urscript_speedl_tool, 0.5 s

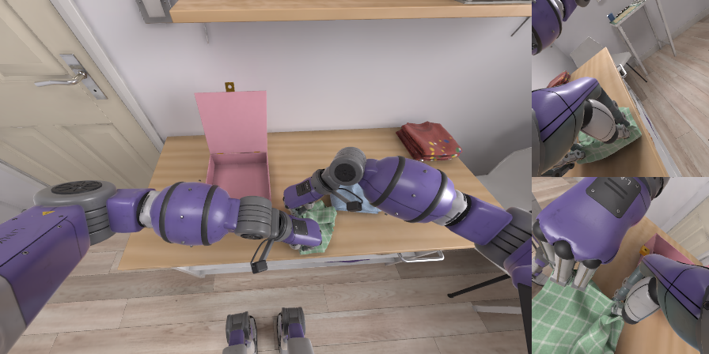R 95 507 222, 10 99 1, -99 10 -6, 0, tips 17 38 123, 22 49 125, 4 44 124, -13 47 122. L 102 506 123, 11 99 1, -99 11 -6, 0, tips 15 -37 125, 21 -49 125, 4 -47 126, -13 -47 122. Base. Head -5 55. Camera 1310, 0 82 57, 100 0 0

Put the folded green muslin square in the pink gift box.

speedl(in_tool([0.001, 0.073, 0.032, 0.09, 0.02, 0.00]), a=5) # right
rq_move(255) # right
set_thumb([0.000, 0.000, 0.000]) # right
set_index([0.000, 0.000, 0.000]) # right
set_middle([0.000, 0.000, 0.000]) # right
set_ring([0.000, 0.000, 0.000]) # right
speedl(in_tool([0.001, 0.072, 0.029, 0.08, 0.00, 0.00]), a=5) # left
rq_move(255) # left
set_thumb([0.000, 0.000, 0.000]) # left
set_index([0.000, 0.000, 0.000]) # left
set_middle([0.000, 0.000, 0.000]) # left
set_ring([0.000, 0.000, 0.000]) # left
set_base([0.000, 0.000, 0.000])
set_head([0.00, 0.00])
